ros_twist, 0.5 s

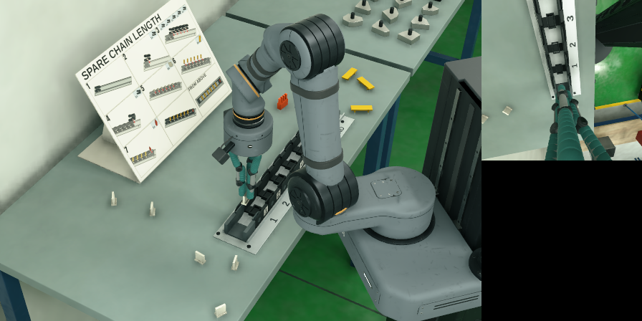R 301 -219 98, 1 1 -100, -98 21 -1, 6. Base. Camera 639 940 1272, -20 -72 -67, -96 27 0

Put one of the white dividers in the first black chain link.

twist: {linear: {x: -0.050, y: -0.042, z: -0.082}, angular: {x: 0.00, y: 0.00, z: -0.10}}
gripper: {position: 0.000}
cmd_vel: {linear: {x: 0.000, y: 0.000}, angular: {z: 0.000}}
